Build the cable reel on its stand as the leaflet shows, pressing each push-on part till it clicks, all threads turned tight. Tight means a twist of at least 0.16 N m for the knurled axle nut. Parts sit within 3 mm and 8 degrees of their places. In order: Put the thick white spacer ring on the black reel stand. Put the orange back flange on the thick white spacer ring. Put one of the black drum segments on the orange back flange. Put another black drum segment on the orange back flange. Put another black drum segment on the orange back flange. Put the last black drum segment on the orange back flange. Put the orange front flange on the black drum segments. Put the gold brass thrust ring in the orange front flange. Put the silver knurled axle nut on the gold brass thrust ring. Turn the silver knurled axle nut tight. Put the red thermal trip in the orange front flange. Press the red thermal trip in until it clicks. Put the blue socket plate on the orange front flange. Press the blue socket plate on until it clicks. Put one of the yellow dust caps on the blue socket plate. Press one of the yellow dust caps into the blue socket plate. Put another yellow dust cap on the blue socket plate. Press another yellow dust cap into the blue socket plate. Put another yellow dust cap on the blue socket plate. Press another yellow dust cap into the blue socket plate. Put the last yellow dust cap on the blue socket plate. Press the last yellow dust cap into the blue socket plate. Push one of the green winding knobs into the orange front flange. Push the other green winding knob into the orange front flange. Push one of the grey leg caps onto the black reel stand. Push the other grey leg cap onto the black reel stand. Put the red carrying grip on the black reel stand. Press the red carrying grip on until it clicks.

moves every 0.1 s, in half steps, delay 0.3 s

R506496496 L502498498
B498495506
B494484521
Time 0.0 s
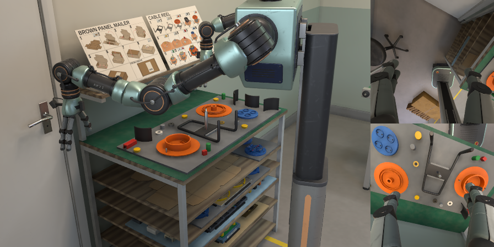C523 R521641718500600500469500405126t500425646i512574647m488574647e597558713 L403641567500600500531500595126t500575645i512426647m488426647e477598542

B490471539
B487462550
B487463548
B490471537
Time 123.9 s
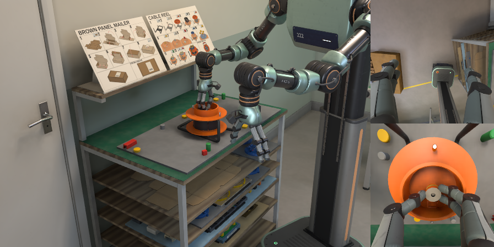C523 R519673710500600500433500426023t500480645i512520646m488520646e580614762 L544641536500600500447500585126t500575645i512426647m488426647e611597577

R502498500500616500500
R502496500500618500500
R502498500500616500500
R500498500500618500500
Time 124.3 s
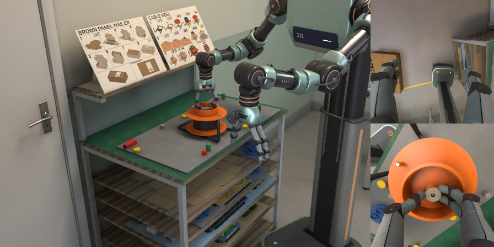C523 R519673710500600499400500500023t500480645i512520646m488520646e580614762 L544641536500600500447500585126t500575645i512426647m488426647e610597577

R502496500500616498500
R502498502500616498500
R502498502500618500500
R502496502502618500500
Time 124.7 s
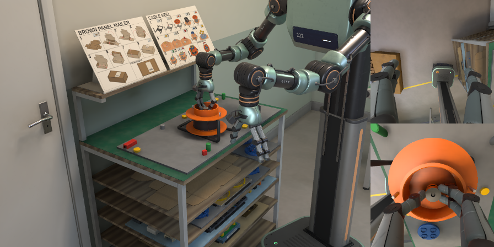C523 R519674710500600499435500576023t500480645i512519646m488520646e580614762 L544641536500600500447500585126t500575645i512426647m488426647e611597577

R502498502500616500500
R502498502500592500500
R502496502500546500500
R504498500500514500500
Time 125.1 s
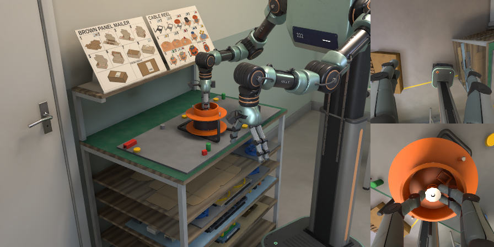C523 R519674710500600500512500599023t500479645i512519646m488520646e580615761 L544641536500600500447500585126t500575645i512426647m488426647e611597577

hold
hold
Rt500508497i500494498m500494498
Rt500501500i500499500m500500501
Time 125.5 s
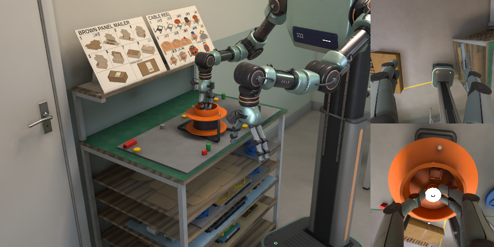C523 R518674710500600500552500585023t500480645i512519646m488520646e580615761 L544641536500600500447500585126t500575645i512426647m488426647e611597577

Rt500499500i500502500m500502500
Rt500498500i500503500m500503500
R502498500t500497500i500504500m500504500
Rm500503500
Rm500501500
Rt500499500m500501500
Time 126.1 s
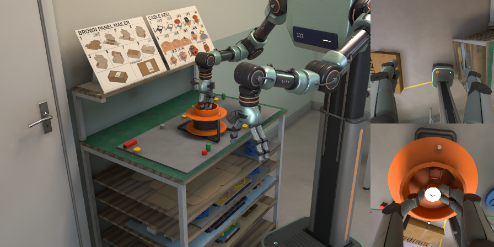C523 R519674710500600500552500585028t500477645i512522646m488522646e580615761 L544641536500600500447500585126t500575645i512426647m488426647e611597577

R502496500500474500500t500499500i500501500
R504496500500430500500t500499500i500501500m500501500
R504498500500396500500
R504498500500386502500
R504498500500384502500
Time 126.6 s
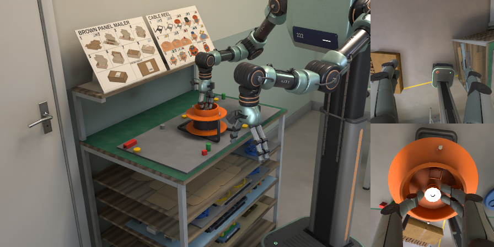C523 R519674710500600500546500589033t500474645i512524647m488524646e580615761 L544641536500600500447500585126t500575645i512426647m488426647e610597577

R504498502500382500500
R504498500500382500500
R502496500500382500500
R504496500500384500500
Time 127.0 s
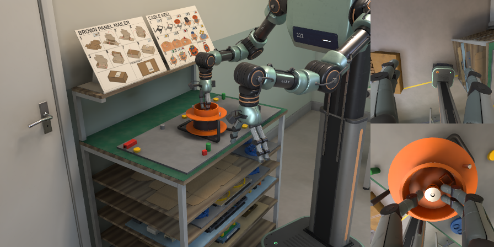C523 R519674710500600500470500595034t500474645i512525647m488525646e580614761 L544641536500600500447500585126t500575645i512426647m488426647e610597577

R504498502500382500500
R504498502500384502500
R502498502500382502500
R502498502500382500500
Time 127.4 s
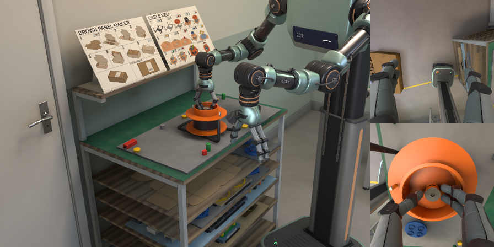C523 R519673710500600500409500540034t500474645i512525647m488525646e580615761 L544641536500600500447500585126t500575645i512426647m488426647e610597577

R502498502500382500500
R502496500500382500500
R502498500500384500500
R502498500500384500500
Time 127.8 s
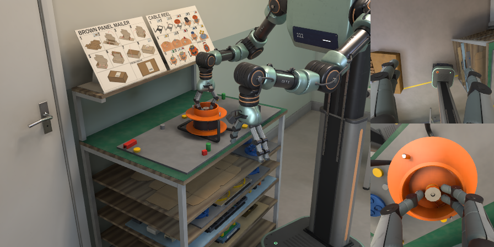C523 R519674710500600500409500459034t500474645i512525647m488525646e580614762 L544641536500600500447500585126t500575645i512426647m488426647e610597577

R502498500500384500500
R500496500500384500500
R500498500500382500500
R502498500500384502500
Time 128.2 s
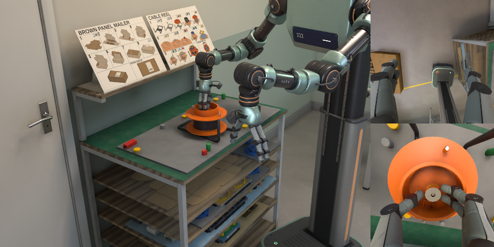C523 R519674710500600500472500404034t500474645i512525647m488525646e580614762 L544641536500600500447500585126t500575645i512426647m488426647e610597577

R502498500500382502500
R502498500500382500500
R502498498500384500500
R502498498500406500500t500505500i500495500m500496500
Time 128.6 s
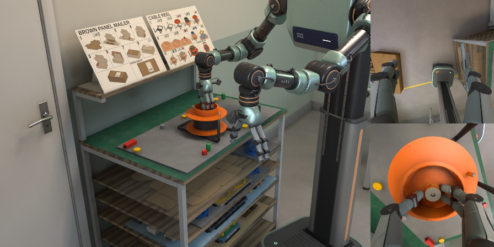C523 R519674710500600500552500415034t500474645i512525647m488525646e580614762 L544641536500600500447500585126t500575645i512426647m488426647e610597577

R502496500500450500500
Rt500505500i500495500m500496500
Rt500501500i500499500m500500501
Rt500506498i500495499m500496499
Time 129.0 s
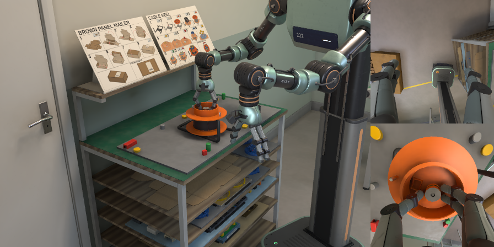C523 R518674710500600500597500477032t500475645i512524647m488524646e580614761 L544641536500600500447500585126t500575645i512426647m488426647e610597577

Rt500512495i500491497m500491497
Rt500511496m500492497
R504498500t500511496i500491497m500492498
R504498500500526502500
R504498500500570502500t500511496
R504496502500604500500t500512496i500491497
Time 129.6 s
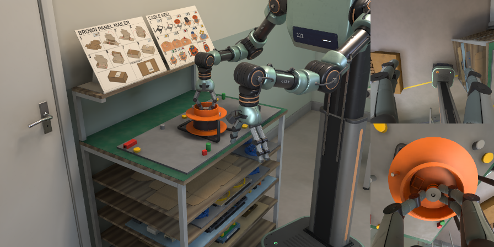C523 R518674710501600500599499483023t500480645i512520646m488520646e580614761 L544641536500600500447500585126t500575645i512426647m488426647e610597577

R504498500500614500500m500492497
R504498500500618500500m500491497
R504496500500616500500t500513496i500490497
R504498500500618500500t500514495
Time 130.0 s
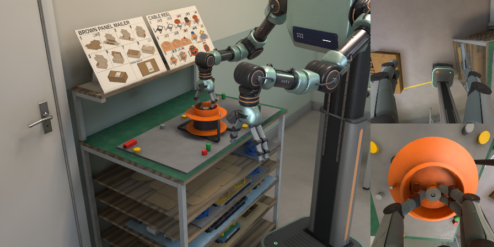C523 R518674710500600500583500444023t500480645i512520646m488520646e580614762 L544641536500600500447500585126t500575645i512426647m488426647e610597577

R504498500500616500500i500489497m500491497
R504498500500616500500m500490497
R504498500500620500500
R502498500500620500500t500515494
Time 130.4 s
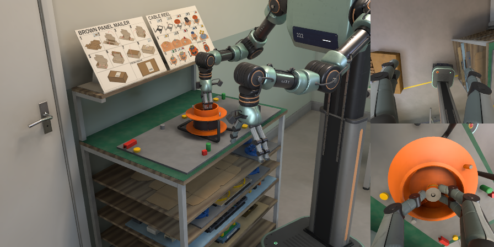C523 R519674710500600500512500401023t500480645i512519646m488520646e580614762 L544641536500600500447500585126t500575645i512426647m488426647e610597577

R502498500500616500500i500488496
R502498500500616500500
R502498500500618500500
R502498500500618500500
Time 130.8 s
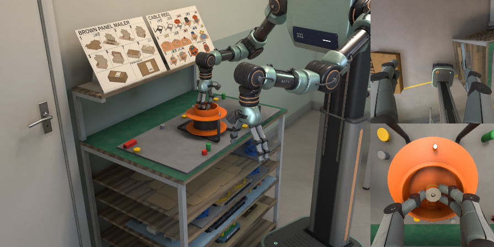C523 R519674710500600500433500425022t500480645i512519646m488520646e580614762 L544641536500600500447500585126t500575645i512426647m488426647e610597577

R502498500500616500500
R502498500500616500500
R502498500500616500500
R500498500500618500500
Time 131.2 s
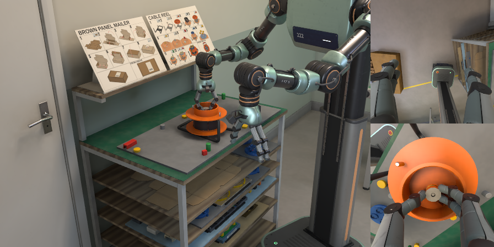C523 R519674710500600500400500501022t500480645i512519646m488520646e580614762 L544641536500600500447500585126t500575645i512426647m488426647e611597577

R500498500500616500500
R502498502500616500500
R502498502500618500500
R502498502500616500500
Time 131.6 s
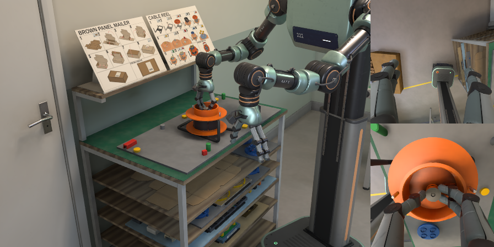C523 R519674710500600500434500575022t500480645i512519646m488520646e580615761 L544641536500600500447500585126t500575645i512426647m488426647e611597577

R502498502500616500500
R502498502500590500500
R502498502500548500500
hold
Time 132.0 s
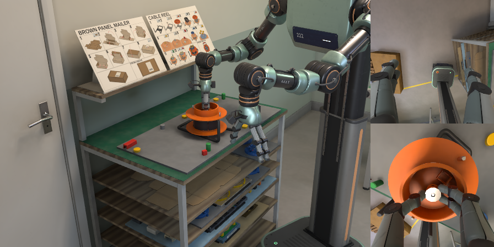C523 R519674710500600500513500599022t500480645i512519646m488520646e580615761 L544641536500600500447500585126t500575645i512426647m488426647e611597577

hold
hold
Rt500508497i500494498m500495498
Rt500500501i500499500m500499500
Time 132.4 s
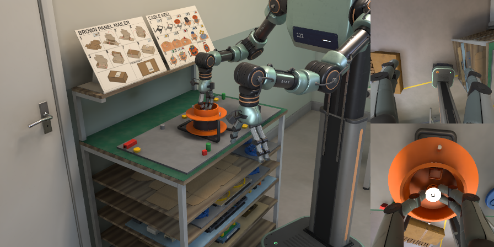C523 R518674710500600500552500585022t500480645i512519646m488520646e580615761 L544641536500600500447500585126t500575645i512426647m488426647e611597577

Rt500499500i500502500m500502500
Rt500498500i500503500m500503500
Rt500497499i500504500m500504500
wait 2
Rt500498500i500502500
R504496498500474500500m500501500
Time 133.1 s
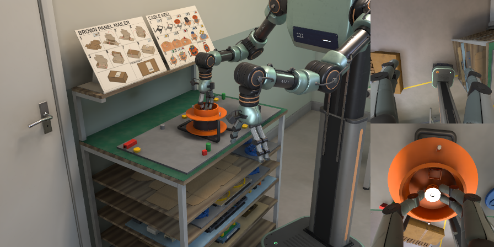C523 R519674710500600500552500585029t500477645i512522646m488523646e580615761 L544641536500600500447500585126t500575645i512426647m488426647e610597577

R504496498500430500500
R504498500500396500500
R504498500500386500500
R504498500500384500500
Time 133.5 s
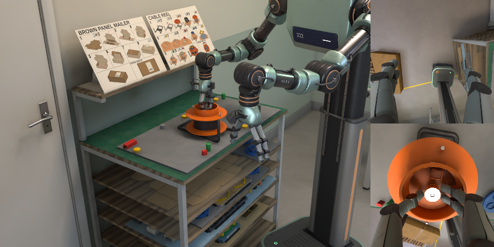C523 R519674710500600500540500592033t500474645i512525646m488525646e580615761 L544641536500600500447500585126t500575645i512426647m488426647e610597577

R504498500500384500500
R504498500500384500500
R504498502500382500500
R504496502498384500500
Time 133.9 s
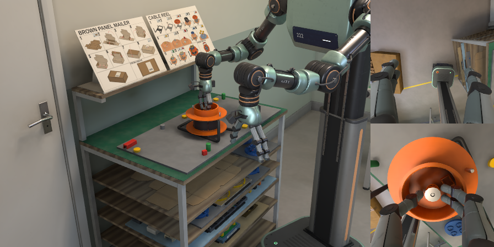C523 R519674710500600500460500592034t500474645i512525646m488525646e580615761 L544641536500600500447500585126t500575645i512426647m488426647e610597577

R502496502498384500500
R502498500500382502500
R502498500500384502500
R502498500500382500500
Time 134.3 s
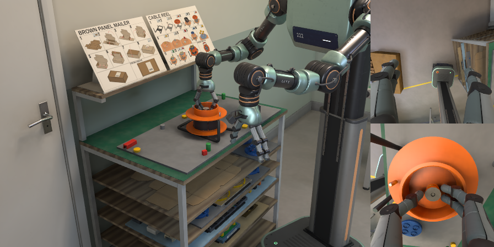C523 R519674710501600500405501530034t500474645i512525646m488525646e580614761 L544641536500600500447500585126t500575645i512426647m488426647e610597577

R502498502500384500500
R502498502500382500500
R502496502500384502500
R502496500500384502500
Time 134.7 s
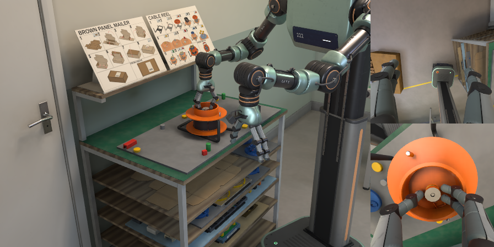C523 R519674710500600500414500449034t500474645i512525646m488525646e580614762 L544641536500600500447500585126t500575645i512426647m488426647e610597577

R502498500500384500500
R502498500500384500500
R502498500500384500500
R502498500500382500500
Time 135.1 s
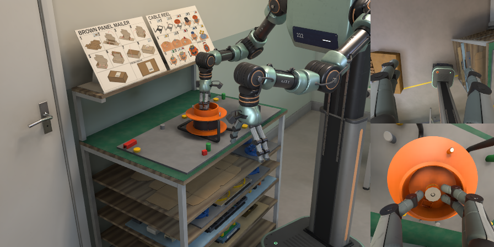C523 R519674710500600500481500402034t500474645i512525646m488525646e580614762 L544641536500600500447500585126t500575645i512426647m488426647e610597577

R502498500500384500500
R502498500500382502500
R502498500500384502500
R502498498500382502500
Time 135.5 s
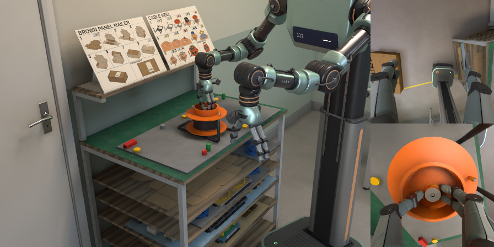C523 R519674710501600500561499421034t500474645i512525646m488525646e580614762 L544641536500600500447500585126t500575645i512426647m488426647e610597577

R502496498500384500500
R502496498500382500500
R502498500500398500500t500504500i500495500m500496500
R504498500500440500500
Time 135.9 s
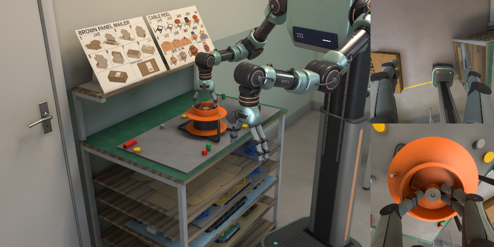C523 R518674710500600500600500493034t500474645i512525646m488525646e580614761 L544641536500600500447500585126t500575645i512426647m488426647e610597577

R504498500i500495500m500496500
R504498500500496502500t500504500i500497500m500496500
R502498500t500503499i500497499m500498499
Rt500509497i500493498m500494498
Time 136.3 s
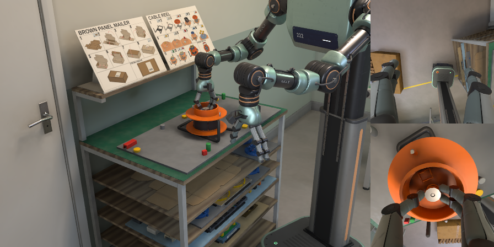C523 R518674710501600500587500549028t500477645i512521647m488522646e580615761 L544641536500600500447500585126t500575645i512426647m488426647e610597577

Rt500515495i500489496m500490497
Rt500514495i500489496m500490497
R504498500500514500500t500515495i500488496m500489497
R504496502500558500500
R504496502500596500500
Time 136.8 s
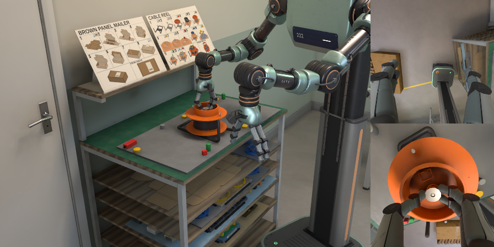C523 R518674710500600500587500550023t500480645i512519646m488520646e580615761 L544641536500600500447500585126t500575645i512426647m488426647e610597577

R502498502500614500500
R502498502500620500500
R504498500500618500500
R504498500500620500500
